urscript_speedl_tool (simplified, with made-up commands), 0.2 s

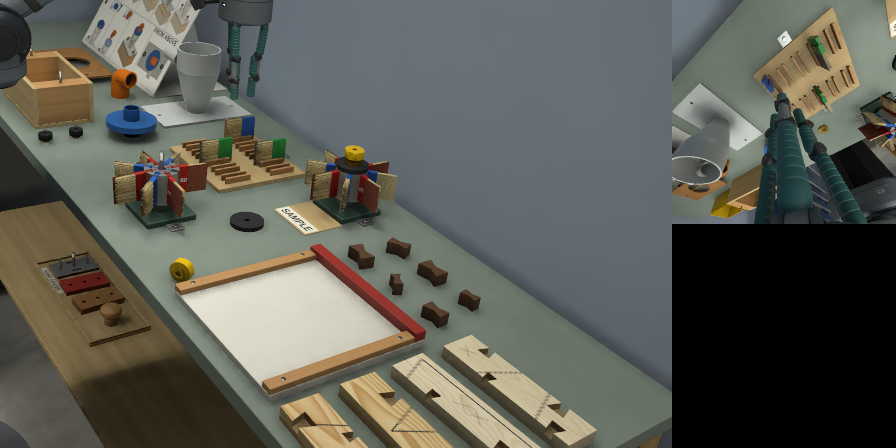R -123 559 1553, -1 100 -2, 66 -1 -75, 30. Base. Camera 685, 6 47 88, 99 -12 0

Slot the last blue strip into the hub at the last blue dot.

speedl(in_tool([0.026, -0.023, 0.135, 0.01, 0.00, 0.42]), a=5)
rq_move(196)
set_base([0.000, 0.000, 0.00])
